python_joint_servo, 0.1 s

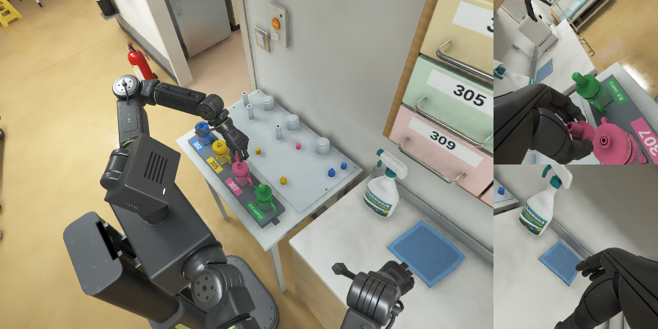R joints -63 76 91 125 87 -82 21, 375 -425 241, 0 0 -100, 100 0 0, 81, tips 13 -10 103, 18 89 104, 3 90 105, -11 90 102, -24 88 86. L joints 126 69 -122 132 117 -49 -29, 368 155 168, 1 0 -100, -17 99 -1, 20, tips 13 -20 104, 20 -53 105, 5 -53 105, -9 -35 47, -18 -35 42. Torso joints 693. Base. Camera 101 -452 1009, 26 54 -80, 79 -60 -15
right.servo_j([-1.095, 1.325, 1.585, 2.181, 1.520, -1.424, 0.369])
right.gripper.move(0.081)
right.move_thumb(0.013, -0.010, 0.103)
right.move_index(0.018, 0.089, 0.104)
right.move_middle(0.003, 0.090, 0.105)
right.move_ring(-0.011, 0.090, 0.102)
right.move_little(-0.024, 0.088, 0.086)
left.servo_j([2.200, 1.196, -2.132, 2.301, 2.044, -0.852, -0.501])
left.gripper.move(0.020)
left.move_thumb(0.013, -0.020, 0.104)
left.move_index(0.020, -0.053, 0.105)
left.move_middle(0.005, -0.053, 0.105)
left.move_ring(-0.009, -0.035, 0.047)
left.move_little(-0.018, -0.035, 0.042)
torso.move(0.693)
base.move(0.000, 0.000, 0.000)

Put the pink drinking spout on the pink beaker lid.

right.servo_j([-1.095, 1.325, 1.584, 2.182, 1.518, -1.423, 0.369])
left.servo_j([2.199, 1.223, -2.125, 2.313, 2.046, -0.880, -0.505])
left.gripper.move(0.005)
left.move_thumb(0.014, -0.032, 0.101)
left.move_index(0.019, -0.046, 0.103)
left.move_middle(0.005, -0.047, 0.103)
